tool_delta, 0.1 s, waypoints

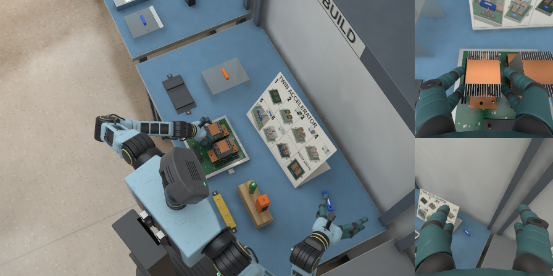R 401 1442 395, 63 37 68, 77 -21 -60, 112, tips 19 -66 131, 19 66 131, -19 66 131, -19 -66 131. L 1 1967 910, 59 75 30, 44 1 -90, 63, tips 19 40 131, 19 -40 131, -19 -40 131, -19 39 131. Base. Camera 2907, -1 91 41, 100 1 0

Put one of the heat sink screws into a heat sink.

R500500500500500500500 L520500478500500500501t500501500i500499500m500499500r500501500 B500500500
